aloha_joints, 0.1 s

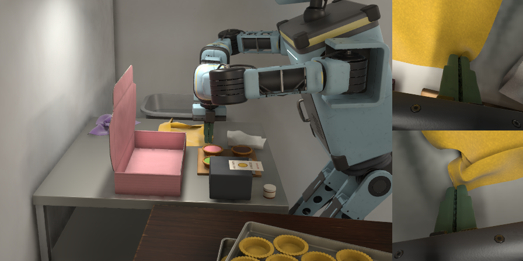R joints 107 39 -99 117 79 -81 -10, 421 -148 19, 1 0 -100, 100 -2 1, 1. L joints 110 17 -101 104 83 -79 3, 421 21 19, 0 0 -100, -100 -8 0, 2. Torso joints 433. Base. Camera 460 1450 580, 0 -94 -35, -100 -1 3
[1.912, 0.295, -1.761, 1.817, 1.451, -1.387, 0.051, 0.02, 1.875, 0.681, -1.730, 2.034, 1.380, -1.406, -0.179, 0.01, 0.433, 0.000, 0.000, 0.000]

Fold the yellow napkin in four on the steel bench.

[1.931, 0.308, -1.746, 1.828, 1.472, -1.402, 0.018, 0.00, 1.895, 0.722, -1.718, 2.057, 1.404, -1.421, -0.202, 0.00, 0.433, 0.000, 0.000, 0.000]
